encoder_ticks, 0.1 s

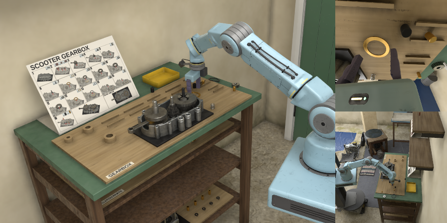R joints 13 60 -23 61 3 73 124, 675 -264 43, 1 0 -100, -1 -100 0, 70. Torso joints 490. Camera -102 1148 847, 48 -72 -50, -85 -52 -8
2196,2734,1781,2743,2085,2882,3456,70,490

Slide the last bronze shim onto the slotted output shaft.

2196,2741,1782,2742,2090,2875,3459,70,490
